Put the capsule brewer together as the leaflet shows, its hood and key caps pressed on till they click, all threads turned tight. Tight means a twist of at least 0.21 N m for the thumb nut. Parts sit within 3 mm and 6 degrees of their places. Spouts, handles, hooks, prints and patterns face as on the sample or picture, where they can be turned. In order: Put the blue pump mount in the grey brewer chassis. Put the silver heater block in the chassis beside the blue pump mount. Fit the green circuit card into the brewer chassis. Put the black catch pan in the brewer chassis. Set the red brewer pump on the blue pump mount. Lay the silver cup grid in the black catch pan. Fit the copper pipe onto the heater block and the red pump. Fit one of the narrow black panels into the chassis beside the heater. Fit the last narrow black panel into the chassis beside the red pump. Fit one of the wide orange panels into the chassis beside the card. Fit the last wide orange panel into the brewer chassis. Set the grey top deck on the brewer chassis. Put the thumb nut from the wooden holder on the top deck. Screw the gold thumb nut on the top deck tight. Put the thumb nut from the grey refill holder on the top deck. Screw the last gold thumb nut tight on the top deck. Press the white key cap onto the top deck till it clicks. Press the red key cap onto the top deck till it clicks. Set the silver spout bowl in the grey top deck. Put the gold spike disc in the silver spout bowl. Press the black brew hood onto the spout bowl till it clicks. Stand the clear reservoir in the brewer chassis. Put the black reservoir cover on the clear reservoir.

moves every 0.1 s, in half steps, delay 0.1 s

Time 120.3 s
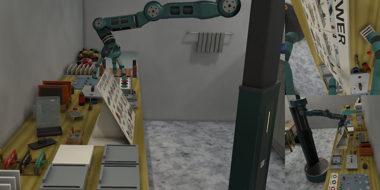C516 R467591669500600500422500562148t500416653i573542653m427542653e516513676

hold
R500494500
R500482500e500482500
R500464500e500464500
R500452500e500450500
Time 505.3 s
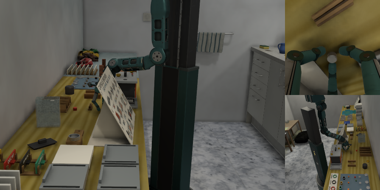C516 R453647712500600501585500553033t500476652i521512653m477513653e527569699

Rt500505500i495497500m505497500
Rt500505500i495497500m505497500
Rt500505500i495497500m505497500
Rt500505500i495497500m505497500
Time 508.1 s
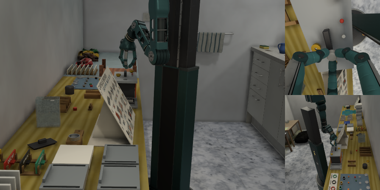C516 R485595756498600500576502436017t500483652i513507652m484509652e525569692

R532536521501518496500i488493493m513491493
R514532510m513491493
R503520503501502497500m513491493
Rm513491493
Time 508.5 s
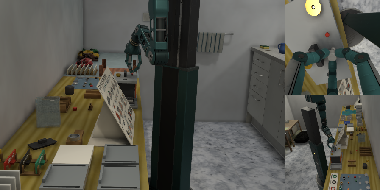C516 R491602760500600500569500427017t500483652i513507652m484509652e525569690

Rm513491493
Rm513491493
Rm513491493
R503506501498500501500m513491493
R505510503m513491493
R505508503m513491493
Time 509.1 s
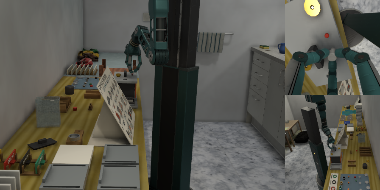C516 R491603760500600500568500427017t500483652i513507652m484509652e525569689

Rm513491493
Rm513491493
Rm513490493
Rm513490493
R498502501m513490493
R498506501m512490493
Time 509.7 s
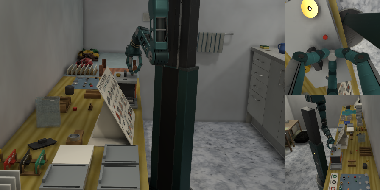C516 R492604760500600500568500427017t500483652i513507652m484509652e525569689

R500508500m512490493
R500510500m512490493
R500510500m512490492
R500510500m512490492
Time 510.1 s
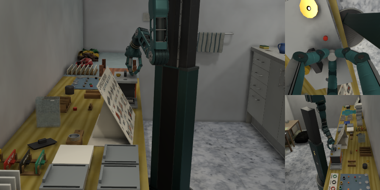C516 R492606760500600500568500427017t500483652i513507652m484509652e525569689

Rm512490493
R500502500m512490493
Rm512490493
Rm512490493
R500502500t500513493i485490491m516488491
R500506500t500522487i474484481m526482481
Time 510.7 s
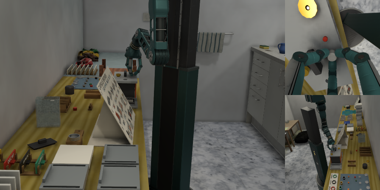C516 R492607760500600500568500427016t500483652i513507652m484509652e525568688

R500510500t500528482i467480473m533478473
R500514500i467480472m534478472
R500518500i468481473m534478473
R500520500m534478473
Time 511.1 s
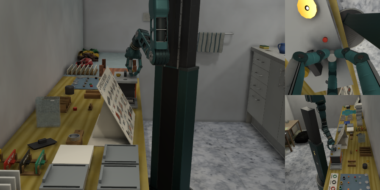C516 R492608760500600500568500427015t500485651i511507651m484509651e525568688

R500524500i467481472
R500524500497500499500
hold
hold
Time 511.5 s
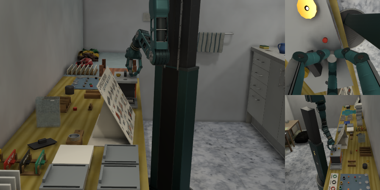C516 R492608761499600500568501427014t500485650i511506651m484509651e525568688

R497514499
R497508499
R497502499
R499496498
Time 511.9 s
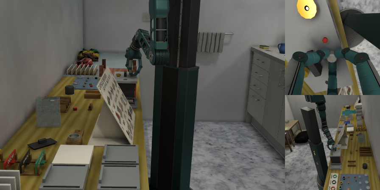C516 R492608761500600500568500427014t500485651i511506651m484509651e525568688

R499494498
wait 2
Rt500521488i474485480m528484481
Rt500507497i490494495m510494495
Rt500499500i501500500m499500500
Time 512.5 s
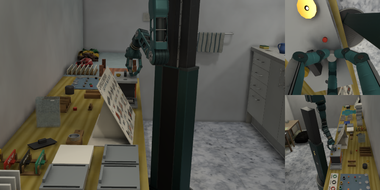C516 R492608760500600499568499427015t500484651i511506651m484509652e525568688

hold
Rt500499499i501501499m499501499
Rt500499499i501501499m499501499
Rt500498499i502501499m497502500
Rt500498499m498501500
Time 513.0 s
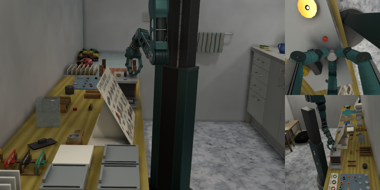C516 R492607760500600499568499427021t500481651i514508651m482511651e525568688

Rt500498500m499500500
Rt500499501i504502501
Rt500498501i504503501
Rt500498501m500500501
Rt500498501
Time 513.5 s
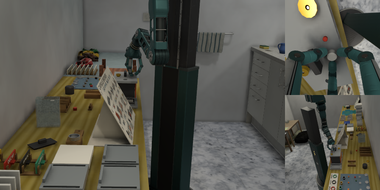C516 R492607760500600499568499427027t500479651i518510652m480511652e525568688

R500498500i502501501
R498480501
R496462499500496500500
R484458490500488500500
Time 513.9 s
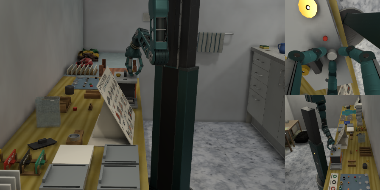C516 R491605760500600500568499427030t500477652i520512652m480512653e525569689

R469462483500480500500
R447472473500466500500
R431482461500454500500
R420498454500446500500
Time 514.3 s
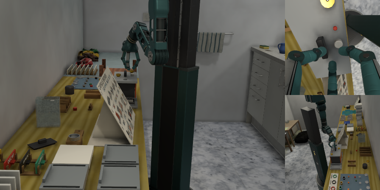C516 R485597757500600500579500438030t500477652i520512653m480512653e525569693

R413510452499442503500
R413524450498440501500
R415534450498440501500
R417540449499442503500
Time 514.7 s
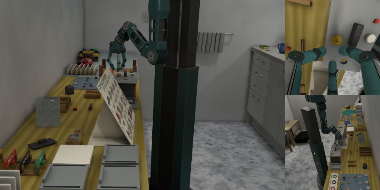C516 R467599747501600500597499476030t500477652i520512653m480512653e524569698

R417544449497442503500t500497500i502501500m497502500
R417548449496442501500t500496500i503502500m496502500
R417550451498442501500
R417550451499442503500
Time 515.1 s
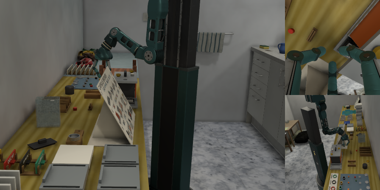C516 R449608736501600500598499519034t500474652i522513653m478513653e518570704

R419550450497442503500
R419550450499444503500
R421552450499444503500
R423556449499446503500
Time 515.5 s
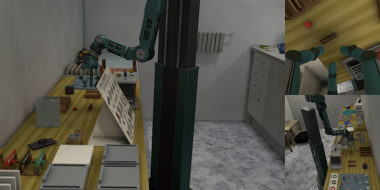C516 R432619725501600500581499559038t500473652i523514653m476514653e505568709

R428560452499448503500
R444560461499458503500
R460558473501470502500
R478548484501482502500
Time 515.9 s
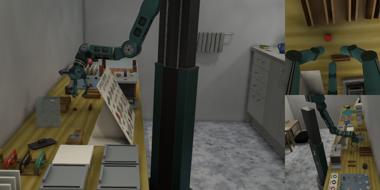C516 R417631715501600500554500584038t500473652i523514653m476514653e489563711

R494534494
R499518498
hold
hold
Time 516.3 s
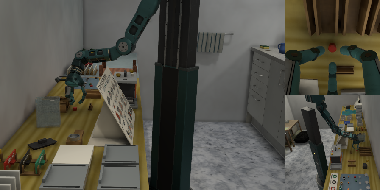C516 R414639712500600500547500588038t500473652i523514653m476514653e483560712

hold
R502516499
R502530499
R502538499
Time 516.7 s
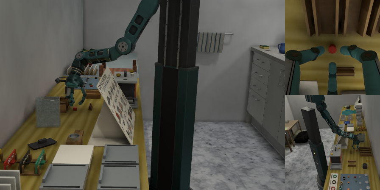C516 R414641712500600500547500588038t500473652i523514653m476514653e482560712

R502534499
R501520502
R500508500
hold
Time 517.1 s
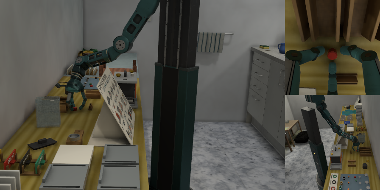C516 R414647713500600500547500588038t500473652i523514653m476514653e479558713

Rt500502500i497498500m503498500
R500498500t500505500i495497500m505497500
hold
Rt500505500i495497500m505497500
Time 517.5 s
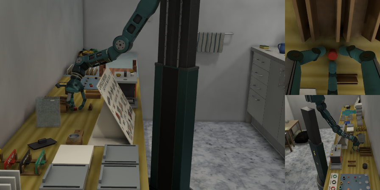C516 R414647712500600500547500588031t500476652i520512653m479512653e479558713

Rt500505500i495497500m505497500
Rt500505500i495497500m505497500
Rt500505500i495497499m505497499
Rt500499500i499499499m503498499
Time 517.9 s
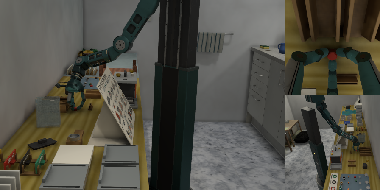C516 R414647712500600500547500588020t500481653i515509653m484509653e479558713

Rt500503498i494497497m506497497
Rt500508496i489494494m511494494
Rt500512495i486492492m514492492
hold
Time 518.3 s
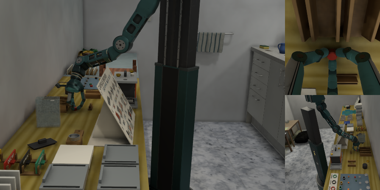C516 R414647712500600500547500588017t500482652i514508652m486508652e479558713

hold
R501482502
R504462505500502500500i487492493
R516446516500514500500
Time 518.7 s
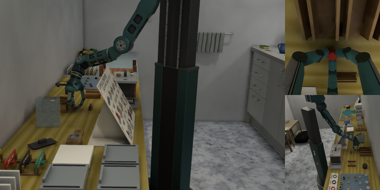C516 R414644713500600500547500588017t500482652i514508652m486508652e480559713

R531436530497526499500
R548432544497538499500
R561432554499548498500
R571436557501552497500
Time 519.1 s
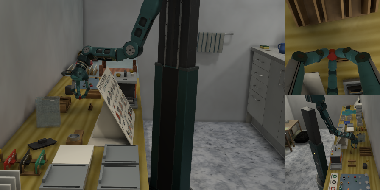C516 R422631720500600499565501576017t500482652i514508652m486508652e493564712

R571438559501554497500
R573440558501556497500
R573442558502556499500
R573442558500556500500
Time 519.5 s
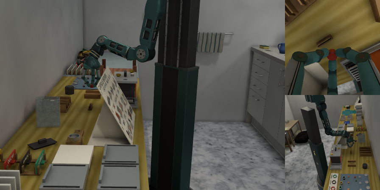C516 R437617732500600499590500544017t500482652i514508652m486508652e508568709

R573442558499556498500
R575444558501558497500
R577446557502558499500
R580450559502558499500
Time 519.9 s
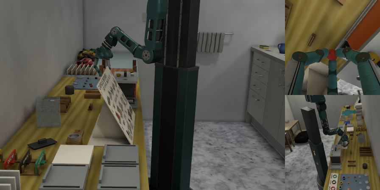C516 R453605744499600499600501504017t500482652i514508652m486508652e517569705

R582456560501558497500
R587464561501558497500
R589474562501558497500
R591490561501558497500
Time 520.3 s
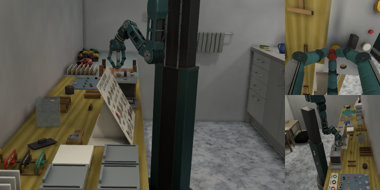C516 R471596757499600500593501462017t500482652i514508652m486508652e520570702

R587504556501554497500i488492494m512492493
R572518546501544497500
R554530537501534497500
R532536521499520498500
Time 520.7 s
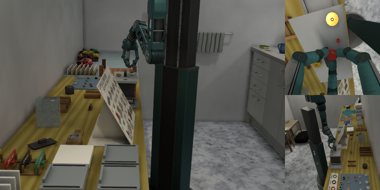C516 R487597768499600500573501432017t500483652i514508652m486508652e521570701

R516532510499510498500
R505518503
Ri488492493m512492493
hold
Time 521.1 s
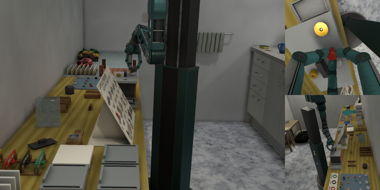C516 R491602770500600500568500427017t500483652i514508652m486508652e521570699

hold
Ri488492493m512492493
Rt500511495i488492493m512492493
R500506500i488492493m512492493
R503512501i488492493m512492493
Ri488491493m512492493
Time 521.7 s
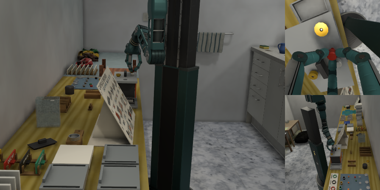C516 R491603770500600500568500427017t500483652i514508652m486508652e521570699

Ri488491494m512492494
Ri488491494m512492494
Ri488491493m512492493
Ri488491493m512491493
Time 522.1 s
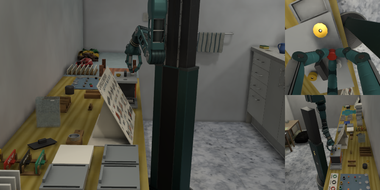C516 R491604770500600500568500427017t500483652i514508653m486508652e521570698

R499502498501500502500i488491493m512491493
R499506498i488491493m512491493
R500510500i488491493m512491493
R500510500i488491493m512491494
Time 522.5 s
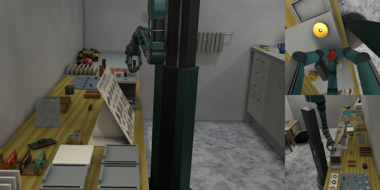C516 R491605770499600500568501427017t500483652i514508653m486508652e522570698

R500510500i488491493m512491494
R500512500i488491493m512491493
Ri488491493m512491493
Ri488491493m512491493
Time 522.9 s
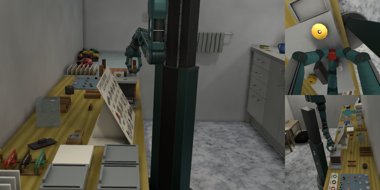C516 R491607770499600500568501427016t500483652i514508652m486508652e522569697

Ri488491493m512491493
Ri488491493m511491493
R500502500t500514493i485489490m515489490
R500506500t500523487i474483480m526483481
R500512500t500529482i467479472m533479473
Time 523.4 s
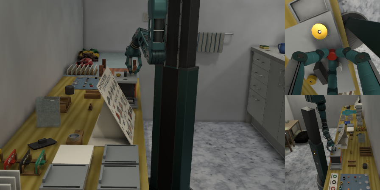C516 R491607770499600500568501427016t500483652i514508652m486508652e522569697

R500514500t500529481i467479472m533479472
R500518500i468479473m533479473
R500522500t500528482i468479473m533479473
R500524500t500527484i466480472m534480472
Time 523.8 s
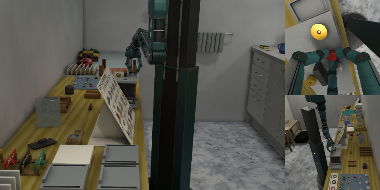C516 R491608770499600501568501427015t500484651i513508651m487508651e522569697

R500526500
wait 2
R500518500
R500510500
R500502500
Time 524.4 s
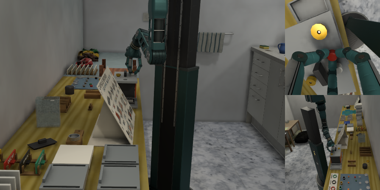C516 R491608770499600500568501427015t500484651i513508651m487508651e522569697

R500496500
R500496500
R500496500
hold
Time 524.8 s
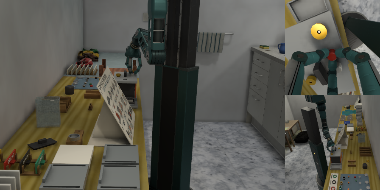C516 R491607770499600500568500427015t500483651i513507652m487508652e522570697

hold
Rt500515492i481489488m519489488
Rt500499500i499500500m501500500
Ri501500500m499500500
Rt500499500i501501500m499501500
Rt500499499i501501499m499501499
Rt500498499i501501499m499501499
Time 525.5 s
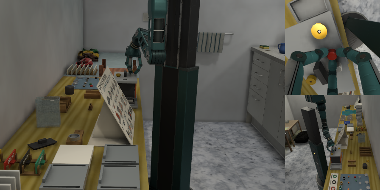C516 R491607770499600500568501427021t500480651i516509652m484509652e522569697

Rt500497499i502501499m498501499
Rt500498500
Ri503502500m498501500
Rt500500501m498501501
Ri502501501m498501501
Rt500500501m498501501
Rm497501501
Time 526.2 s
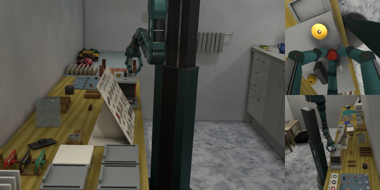C516 R491607770499600500568501427027t500478652i519511652m482510652e522569697

R499490498
R499470496m497502501
R493458492500496500500
R483456480500490500500t500499500m499500500
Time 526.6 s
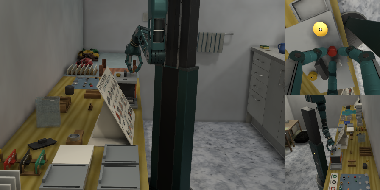C516 R491603769499600500569501427029t500478652i520511652m480512653e522570697

R469460462500482500500
R454466441500472500500i501500500m501500500
R443474426497466499500
R437480419497464499500
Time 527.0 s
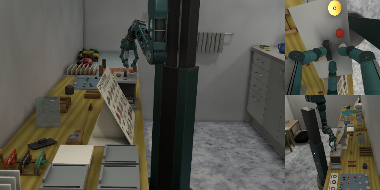C516 R483595760500600500579501439030t500477652i520511652m479512653e522569697

R436484418497462499500
R435488416496462499500
R435490416496462501500
R435490416496462501500
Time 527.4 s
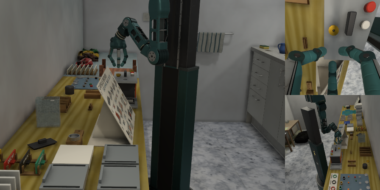C516 R469591742501600499593498464030t500477652i520512652m480512653e525569697

R437490413496462501500
R437492413496462501500
R440494410496460501500
R441496408496460501500
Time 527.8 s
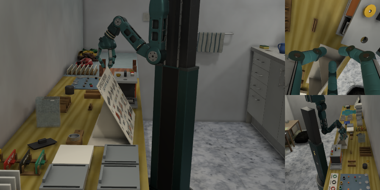C516 R456589723502600498600498491030t500477652i520512652m480512653e523570701

R447500406496462501500
R454502403498462501500
R464506400498462501500t500494500i505503500m495503500
R471512396498462501500t500489500i510506500m490506500
